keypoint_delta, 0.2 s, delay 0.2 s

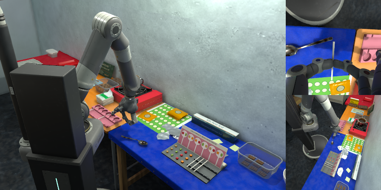R -100 831 1244, -10 99 12, -66 -16 74, 0, tips 0 -12 158, 30 114 166, 0 8 160, -30 114 165. Base. Camera 917, 0 46 89, 100 1 0

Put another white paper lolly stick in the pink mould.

R422515563502501500502501500t500502499i500500500m500498499r500500500 B500500500
